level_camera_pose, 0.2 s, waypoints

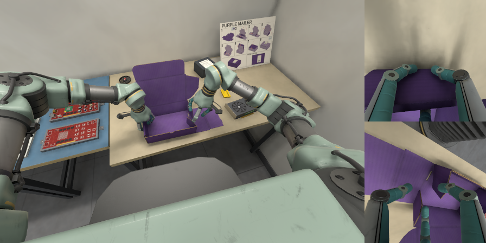R 70 551 422, -25 97 -5, -95 -26 -17, 61, tips 0 -39 147, 33 19 147, -34 19 147. L -196 603 402, -4 99 11, -73 -11 67, 27, tips 0 23 146, 23 -15 149, -12 -7 145. Base. Head -13 55. Camera 627, 0 82 57, 100 0 0
R518638356475597495405474483061t500500500i500500500m500500500 L451651351496599511427489567027t500500500i500500500m500500500 B500500500 E500500

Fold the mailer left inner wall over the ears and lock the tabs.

R518638356475597495405474483062i501500500m499500500 L451651351496599511427489567010t500499500i493503499m503501499 E501500
